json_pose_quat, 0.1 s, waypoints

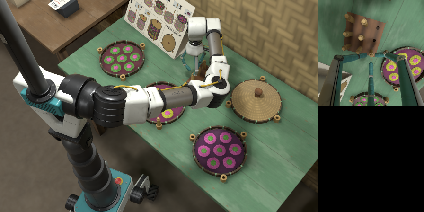R 593 -294 105, 0 0 -100, -86 50 0, 28, tips 0 -21 200, 18 10 199, -18 10 199. Base. Camera -456 -613 1494, 48 24 -84, 38 -92 -5
{"arm": {"position": [0.593, -0.294, 0.105], "rotation": [0.002, -0.498, 0.867, 0.000], "gripper": 0.028, "thumb": [0.000, -0.021, 0.200], "index": [0.018, 0.010, 0.199], "middle": [-0.018, 0.010, 0.199]}, "base": [0.000, 0.000, 0.000]}

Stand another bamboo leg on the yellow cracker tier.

{"arm": {"position": [0.593, -0.295, 0.078], "rotation": [0.000, -0.493, 0.870, -0.001], "gripper": 0.029, "thumb": [0.000, -0.020, 0.199], "index": [0.017, 0.010, 0.199]}}
